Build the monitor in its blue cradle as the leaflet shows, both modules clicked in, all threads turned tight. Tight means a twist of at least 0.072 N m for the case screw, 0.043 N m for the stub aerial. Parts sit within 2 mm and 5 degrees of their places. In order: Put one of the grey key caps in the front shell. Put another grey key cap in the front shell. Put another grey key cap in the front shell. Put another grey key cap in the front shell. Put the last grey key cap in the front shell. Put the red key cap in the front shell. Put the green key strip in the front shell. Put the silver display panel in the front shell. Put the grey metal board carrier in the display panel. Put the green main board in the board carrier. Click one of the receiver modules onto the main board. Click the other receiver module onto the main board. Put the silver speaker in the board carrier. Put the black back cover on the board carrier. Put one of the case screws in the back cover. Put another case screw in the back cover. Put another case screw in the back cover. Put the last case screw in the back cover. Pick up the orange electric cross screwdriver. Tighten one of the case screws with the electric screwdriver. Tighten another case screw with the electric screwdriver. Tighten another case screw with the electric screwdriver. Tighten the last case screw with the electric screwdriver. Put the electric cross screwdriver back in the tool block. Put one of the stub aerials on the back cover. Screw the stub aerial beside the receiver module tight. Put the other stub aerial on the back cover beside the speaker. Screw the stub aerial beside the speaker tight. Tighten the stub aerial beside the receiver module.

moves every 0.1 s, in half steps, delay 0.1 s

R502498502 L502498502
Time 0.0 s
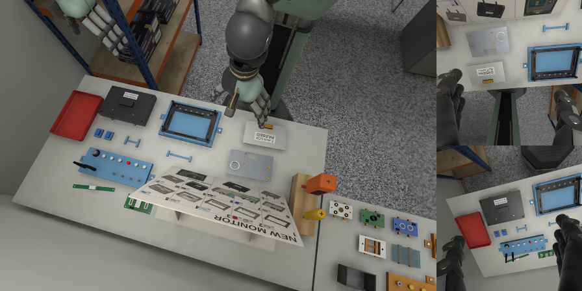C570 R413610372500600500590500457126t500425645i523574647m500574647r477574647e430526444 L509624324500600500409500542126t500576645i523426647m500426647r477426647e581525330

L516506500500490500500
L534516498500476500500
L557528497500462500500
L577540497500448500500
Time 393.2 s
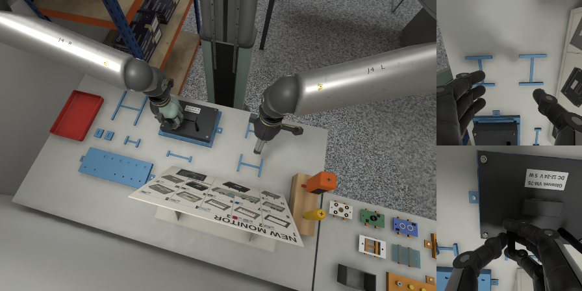C570 R451676340500600500594500466005t500491644i523501643m500514647r477498643e387569344 L530664317500600500463500407069t500544645i523457647m500457647r477457647e591552302

R504498499500558500500
R505498497500556500500
R505498497500556500500e499508504
R506498499500558500500
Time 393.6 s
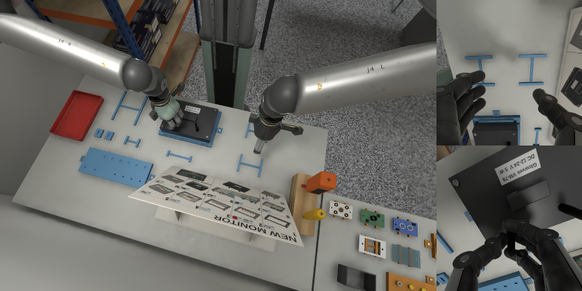C570 R451676340500600501575501434005t500490644i523500643m500513647r477498643e386571346 L530664317500600500463500407069t500544645i523457647m500457647r477457647e590552302

R505498497498556500500
R505498497498556498500
R505498497498558498500
R505498495500558500500e500506502
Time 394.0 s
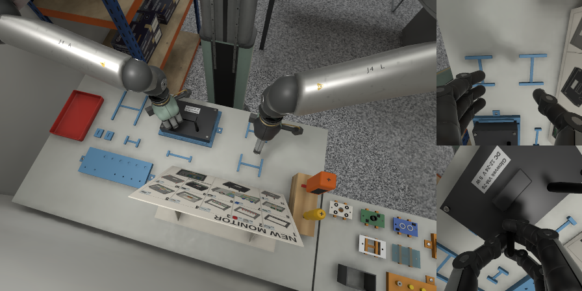C570 R451676341500600500537500407005t500490644i523500643m500513647r477498643e385574349 L530664317500600500463500407069t500544645i523457647m500457647r477457647e590552302

R505498495500556500500
R505498493498556500500
R505498493498544500500
R505498493498522500500
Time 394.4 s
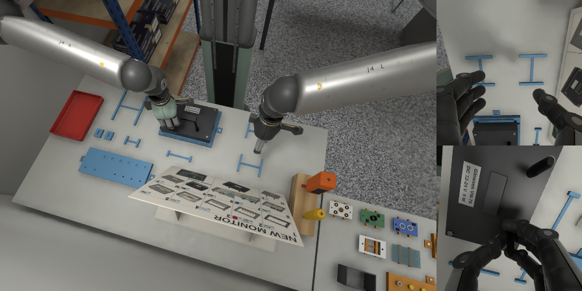C570 R451676341500600501503501400005t500490645i523500643m500513647r477498643e385576350 L530664317500600500463500407069t500544645i523457647m500457647r477457647e590552302

hold
hold
Rt500511495m500491497
Rt500504499m500497499
Rt500499500m500501500
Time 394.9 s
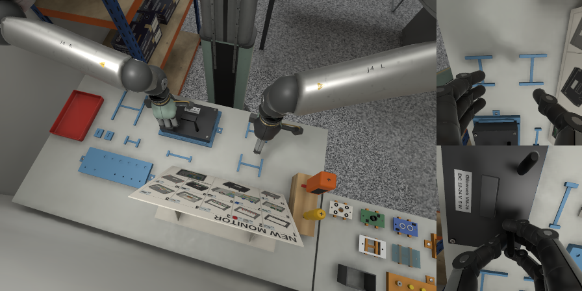C570 R452676341499600501498501400006t500489645i523500643m500513647r477498643e385576350 L530664317500600500463500407069t500544645i523457647m500457647r477457647e590552302

Ri500501500r500501500
Rt500501499i500502500m500502500r500502500
Rt500501499m500502500
Rt500500499i500504500m500504500r500504500
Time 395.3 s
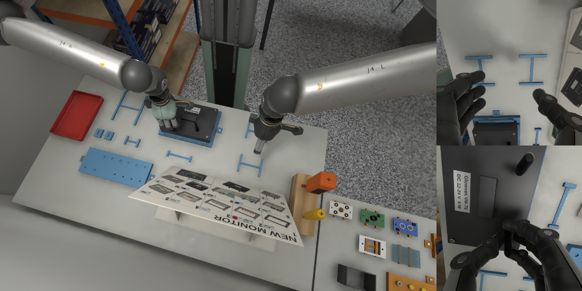C570 R452675340499600500498500400011t500485646i523501643m500514647r477499643e385576349 L530664317500600500463500407069t500544645i523457647m500457647r477457647e590552302

Rt500496499i500511502m500506500r500511502
Rt500495499i500512503r500514503
Ri500510503m500502500r500513503
Rt500497499i500507502m500499500
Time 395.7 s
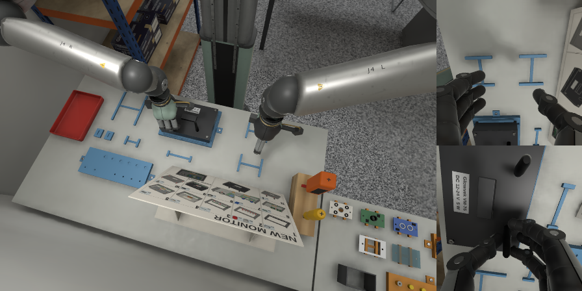C570 R452676340500600500498500400021t500481645i523511646m500520647r477510645e386576349 L530664317500600500463500407069t500544645i523457647m500457647r477457647e591552302

Rt500499500m500498500
Rt500501500m500498500r500502500
R499492504i500501500m500498500r500502500
R498480502
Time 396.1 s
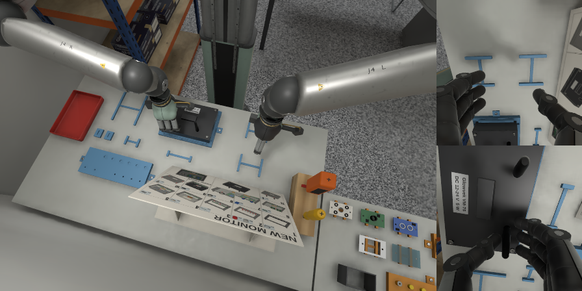C570 R452675340500600500498500400020t500480645i523516647m500518647r477516646e385576349 L530664317500600500463500407069t500544645i523457647m500457647r477457647e591552302

R500460502
R500444502e496454480
R498438502e501428467
R498436502e500428471
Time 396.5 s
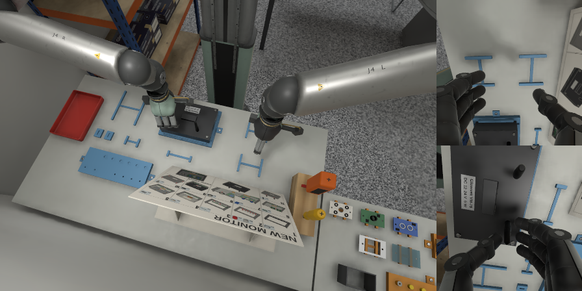C570 R452664340500600499497499400018t500481645i523517647m500517647r477517646e385566345 L530664317500600500463500407069t500544645i523457647m500457647r477457647e591552302

R501438504502500500500e493472495
R500444502e486524520
R496464501e486532522
hold
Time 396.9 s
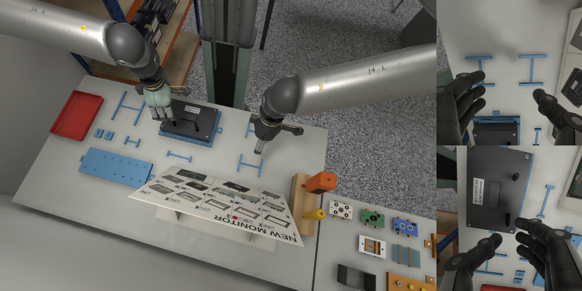C570 R452653340500600500497500400018t500481645i523517647m500517647r477517646e383566347 L531664317500600500463500407069t500544645i523457647m500457647r477457647e591552302

R498498502
hold
hold
hold
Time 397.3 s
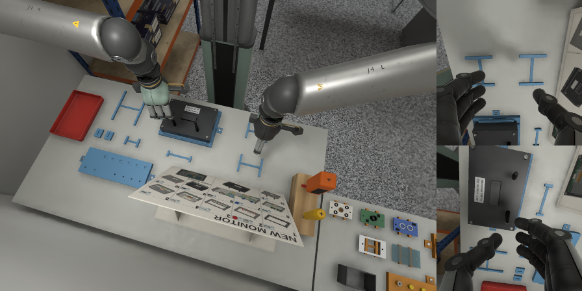C570 R452653340500600500497500400018t500481645i523517647m500517647r477517646e383566347 L530664317500600500463500407069t500544645i523457647m500457647r477457647e591552302

R501500504498468500500e507468484
R501502504498434500500e513426466
R501504504500424500500e520412463
R500504502502424500500e515438476
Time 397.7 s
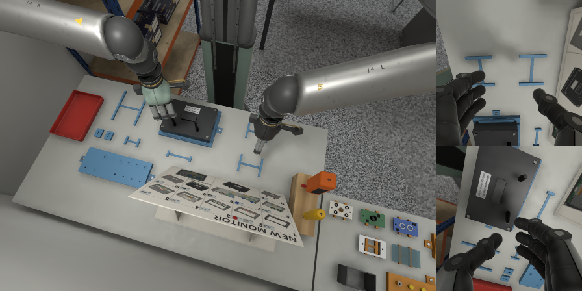C570 R452653340500600500529500404018t500481645i523517647m500517647r477517646e386554341 L530664317500600500463500407069t500544645i523457647m500457647r477457647e591552302

R498502502500422500500
R499504504500424498500
R499504504500422498500
R498504502500424500500
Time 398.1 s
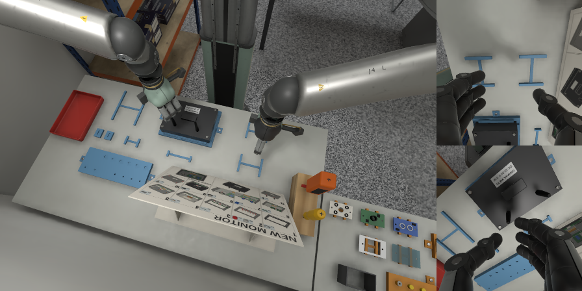C570 R452654340500600500577500436018t500481645i523517647m500517647r477517646e387550340 L530664317500600500463500407069t500544645i523457647m500457647r477457647e591552302

R498504502500424500500
R500504502500422500500
R500504502500424500500
R500506502500424500500
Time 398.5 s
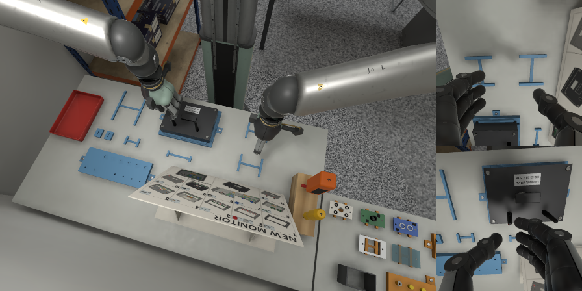C570 R452655340500600501599500490018t500481645i523517647m500517647r477517646e388549339 L530664317500600500463500407069t500544645i523457647m500457647r477457647e591552302

R500508502500422498500
R498508502498422498500
R498508502498424500500e505490493
R498508502500422500500e510486491
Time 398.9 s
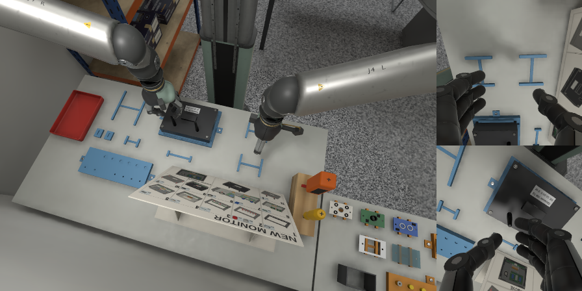C570 R452658340500600500584500554018t500481645i523517647m500517647r477517646e389548338 L530664317500600500463500407069t500544645i523457647m500457647r477457647e591552302

R500508502500424500500
R500510502500422500500
R500514502500426498500
R499520504500434498500
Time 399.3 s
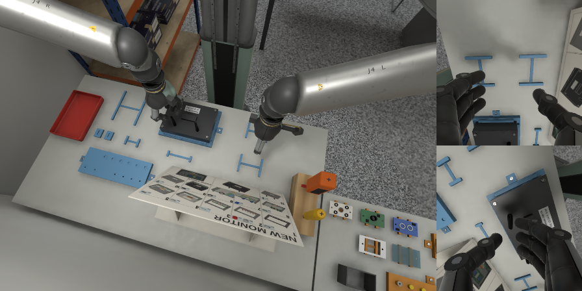C570 R452660340500600501547499588018t500481645i523517647m500517647r477517646e391547337 L530664317500600500463500407069t500544645i523457647m500457647r477457647e591552302

R499538504498458500500e509518494
R500556502
R500562502500498500500e498562511
R498554502e489560517
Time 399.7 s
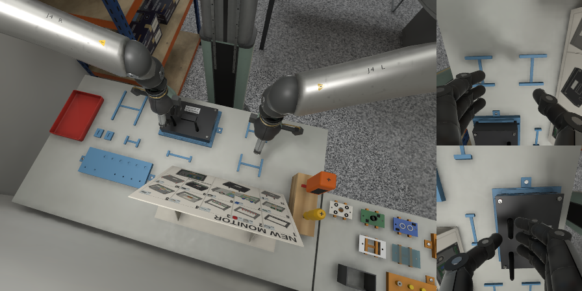C570 R452670340500600500523500597018t500481645i523517647m500517647r477517646e393556337 L530664317500600500463500407069t500544645i523457647m500457647r477457647e591552302

R497530503e494534512
R498508502e499510504
hold
hold
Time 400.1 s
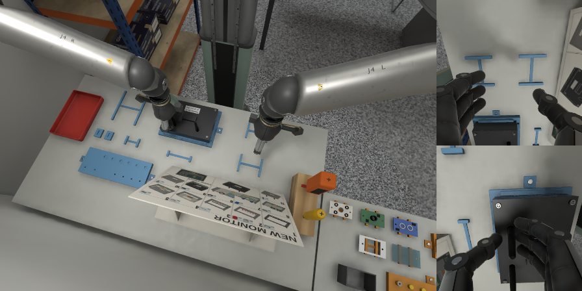C570 R452675340500600501524499597018t500481645i523517647m500517647r477517646e392560338 L530664317500600500463500407069t500544645i523457647m500457647r477457647e591552302

Rt500501500i500498500m500498500r500499500
Rt500504500i500495500m500495500r500496500
R500500502i500495500m500495500
Rt500504500i500494499m500499499r500495500
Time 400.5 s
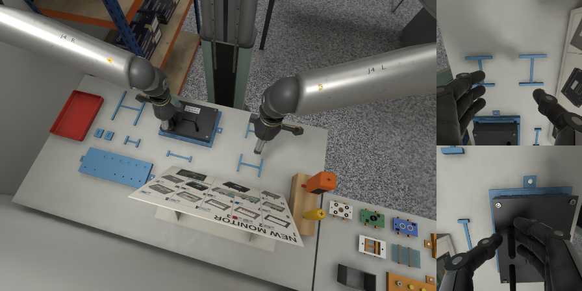C570 R452675340500600501524499597014t500483645i523513647m500515647r477514646e392560338 L530664317500600500463500407069t500544645i523457647m500457647r477457647e591552302

Rt500504500i500494499m500500499r500495500
Rt500504500i500495500r500495500
Rt500504500i500496500r500495500
Rt500504500i500496500r500495500
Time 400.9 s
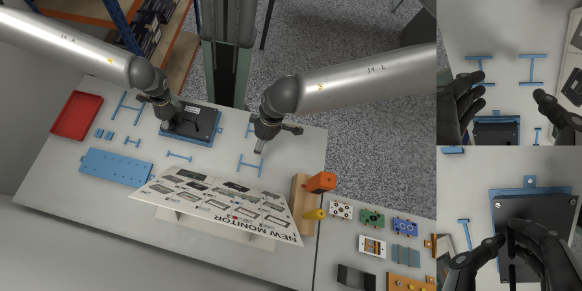C570 R452676340500600501524500597011t500487644i523508646m500516647r477510647e392560338 L530664317500600500463500407069t500544645i523457647m500457647r477457647e590552302

Rt500504500r500495500
Rt500501499i500499499m500498499r500499499
Rt500507496i500497498m500495498r500498498
Rt500512494i500495497m500491497r500496497
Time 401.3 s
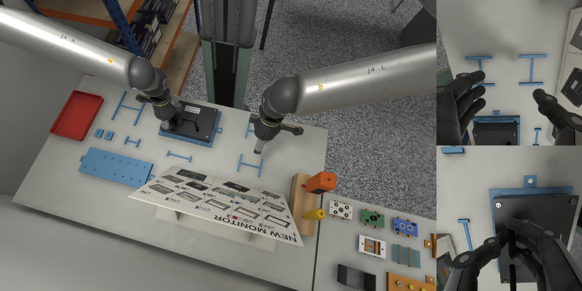C570 R452676340500600500524500597009t500489644i523504645m500516646r477505646e392560338 L530664317500600500463500407069t500544645i523457647m500457647r477457647e591552302

R498498502500496500500t500513494i500495498m500491497r500495498
R501498504500472500500
R501498504500448498500i500498499m500489496r500497499e495506505
R501498504500456498500i500498500
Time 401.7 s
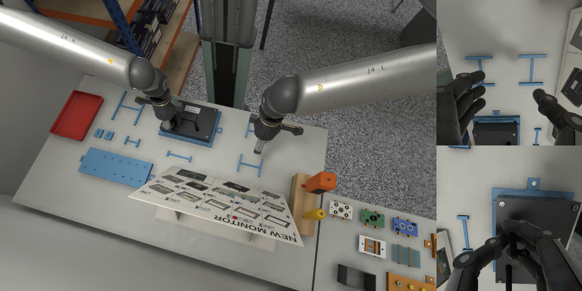C570 R452676340500600501503499600007t500492643i523499643m500516647r477500644e392561339 L530664317500600500463500407069t500544645i523457647m500457647r477457647e591552302

R498498502500478500500
R498498502500494500500t500511495
R498498502498510500500
R499498504498546500500m500488496
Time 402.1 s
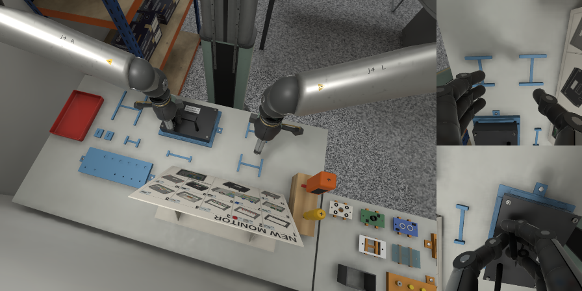C570 R452676340500600500501500600007t500492643i523498643m500517647r477500643e392561339 L530664317500600500463500407069t500544645i523457647m500457647r477457647e591552302

R499498504500580500500r500499500
R498498502500596500500
R500498502500598500500
R502498502500598500500m500487496
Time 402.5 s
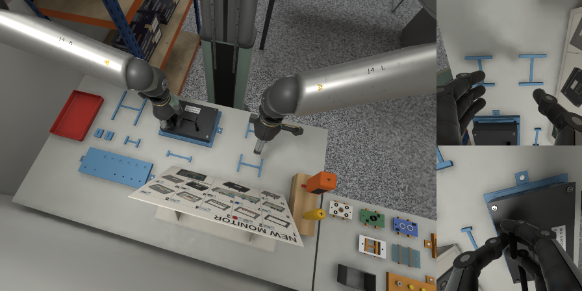C570 R452676340500600500559500581007t500492644i523498643m500517647r477499643e388566343 L530664317500600500463500407069t500544645i523457647m500457647r477457647e591552302

R502498502500598502500t500511495e494520512
R502498502500596502500
R503498503500598500500i500499500
R501498504500596500500t500512494e495510507
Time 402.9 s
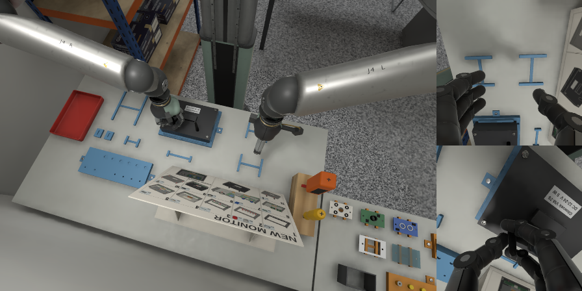C570 R452676340499600500598500520005t500492644i523498643m500514646r477499643e387571346 L530664316500600500463500407069t500544645i523457647m500457647r477457647e590552302

R503498503500594500500r500499500
R503498505500580500500e501508504
R505498505500566500500t500512494m500491497
R505498505500556500500
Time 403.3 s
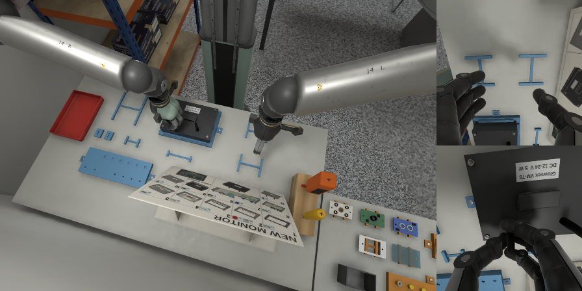C570 R451676339499600500592501460001t500493644i523497643m500511646r477498643e386573347 L530664317500600500463500407069t500544645i523457647m500457647r477457647e591552302

R508498506500556500500t500512494i500499499
R510498506500554500500m500494498
R510498506500554498500
R511498504500554498500
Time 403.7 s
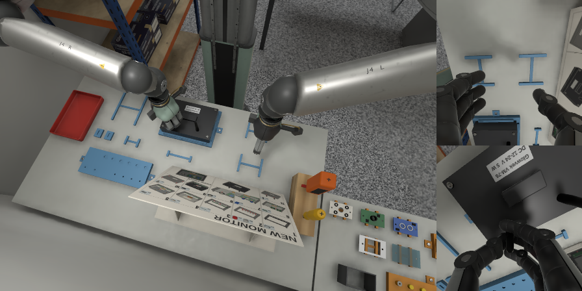C570 R450676340499600500568501426000t500494643i523496643m500509645r477498643e385576349 L530664317500600500463500407069t500544645i523457647m500457647r477457647e590552302

R513498503502556498500e502508502
R513496501500554498500e506504499
R515496501500554498500
R515498501500556498500t500511495i500501501
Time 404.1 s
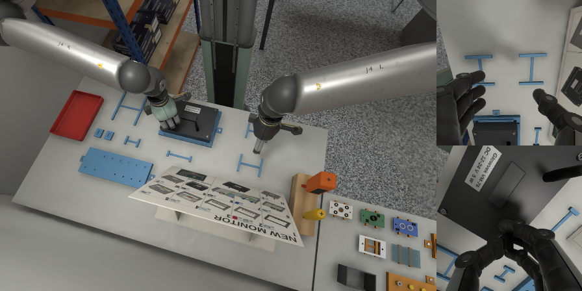C570 R450675340499600501532501405000t500495642i523495642m500509645r477498643e385577351 L530664317500600500463500407069t500544645i523457647m500457647r477457647e590552302

R516500498500552500500r500499500
R516498496500532500500
R517498494m500494498
hold
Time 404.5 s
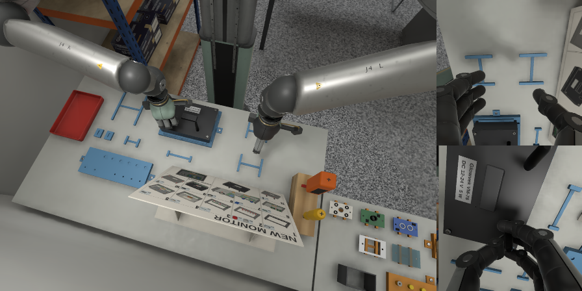C570 R450676341498600502508502400000t500496642i523493641m500510646r477497643e385579352 L530664317500600500463500407069t500544645i523457647m500457647r477457647e590552302

Rt500510495
hold
Rt500504498i500508503m500497499r500504501
Rt500493501i500517505m500503500r500513503
Rt500486502i500516504m500507501r500519503
Rt500486502i500521504
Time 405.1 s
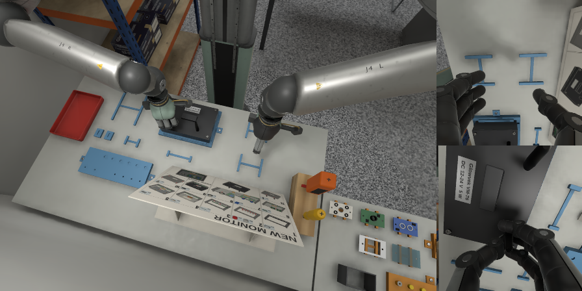C570 R450676340498600501508501400000t500493643i523499643m500511646r477504645e385579352 L530664317500600500463500407069t500544645i523457647m500457647r477457647e591552302

R516498500500500498500t500487502i500519503
Rt500489502i500509501
Rt500493501
Rt500498501i500499500
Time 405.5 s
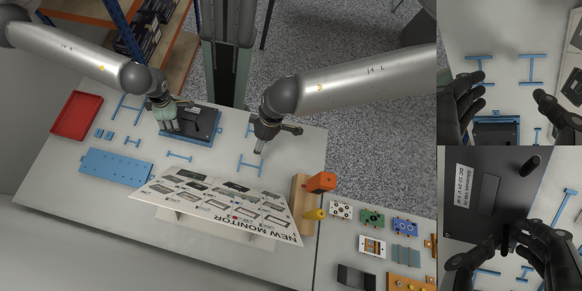C570 R452675340499600501508501400020t500479645i523518647m500516647r477516646e386579351 L531664317500600500463500407069t500544645i523457647m500457647r477457647e591552302

Rt500502500
Rt500504500i500499500
hold
hold
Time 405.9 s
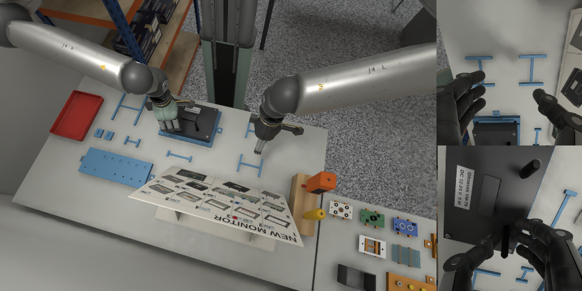C570 R452676340499600501508501400019t500479645i523517647m500516647r477516646e385579351 L530664317500600500463500407069t500544645i523457647m500457647r477457647e591552302

R500490502e499488494
R500480502e499476486
R500456502500496500500e500448471
R501436504500486500500e500426463
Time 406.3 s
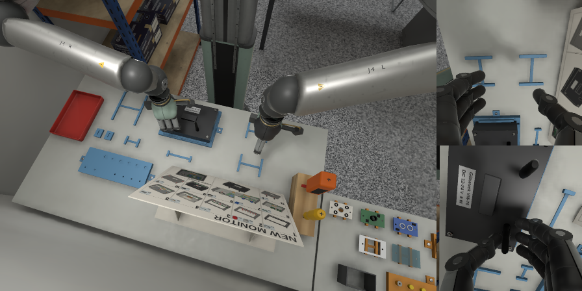C570 R452673340499600501508501400018t500481645i523517647m500516647r477516646e385573348 L530664317500600500463500407069t500544645i523457647m500457647r477457647e591552302

R500432502500460500500e505412460
R500444502500436500500e507420468
R504458501500426500500e509444477
R511474502502426500500
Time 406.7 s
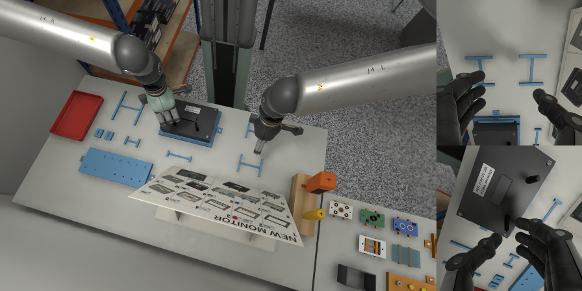C570 R453659340499600500542500409018t500481645i523517647m500516647r477516646e387557341 L530664317500600500463500407069t500544645i523457647m500457647r477457647e590552302

R516486498502424500500
R520496498500426500500
R522498497500424500500
R522498497500424500500e527488482
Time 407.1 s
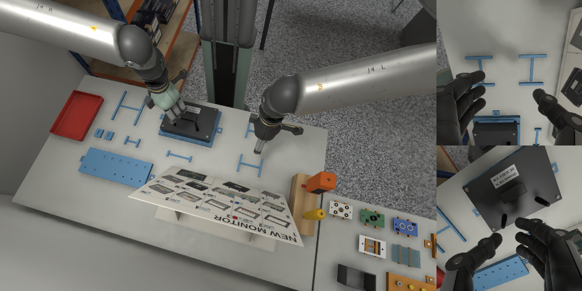C570 R456657339499600501585501447018t500481645i523517647m500516647r477516646e392555338 L530664317500600500463500407069t500544645i523457647m500457647r477457647e591552302

R522498497500426498500e525486484
R522498497500424498500e525486484
R520498498500426500500e525488484
R522498499500424498500e527488486
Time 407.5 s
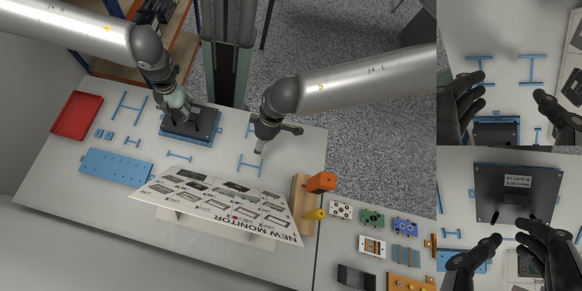C570 R461657338499600501600501501018t500481645i523517647m500516647r477516646e398552334 L530664317500600500463500407069t500544645i523457647m500457647r477457647e591552302

R524500499500424498500
R522502497500424500500
R522500497500426500500e523504491
R524500499500426498500e519502492
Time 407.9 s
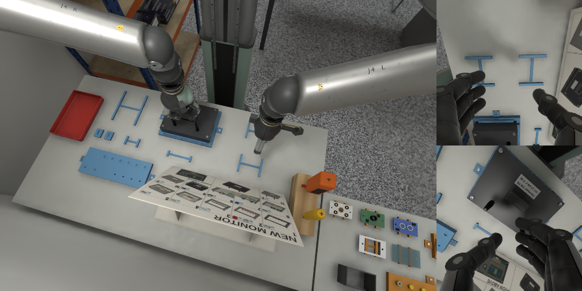C570 R466657336499600501583500556018t500481645i523517647m500516647r477516646e404551331 L530664317500600500463500407069t500544645i523457647m500457647r477457647e591552302

R522502499500426498500e528494489
R522502497498426498500
R524502497500424498500
R522502497500430500500
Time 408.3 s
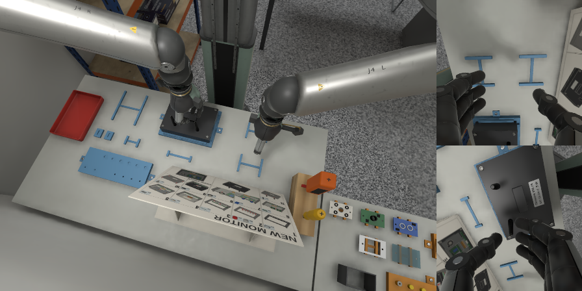C570 R472658336500600500539500592018t500481645i523517647m500516647r477516646e410549328 L530664317500600500463500407069t500544645i523457647m500457647r477457647e591552302

R512500499498458500500
hold
R498498502500498500500
R497498503
